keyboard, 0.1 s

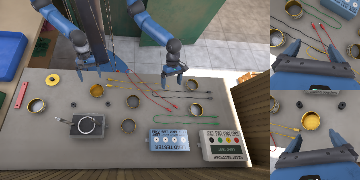R -193 702 359, 15 85 -51, -96 0 -29, 94. L 282 675 321, 18 81 -56, -95 0 -31, 94. Camera 780, 9 92 38, 100 -10 0

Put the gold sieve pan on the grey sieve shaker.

R> d6 s8
